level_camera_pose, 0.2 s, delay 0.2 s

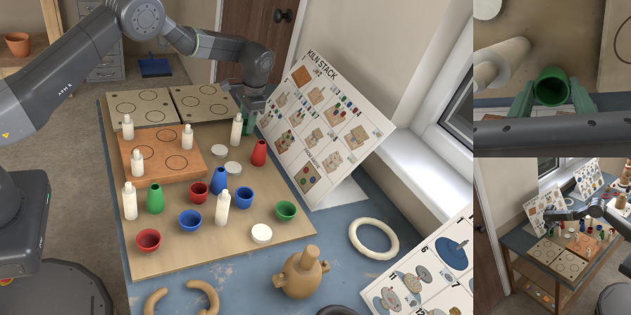R 117 677 926, 0 100 0, -38 0 93, 47. Base. Camera 724, 8 66 75, 99 -13 0
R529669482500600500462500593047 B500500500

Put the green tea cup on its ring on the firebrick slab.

R529667482500600500462500593041
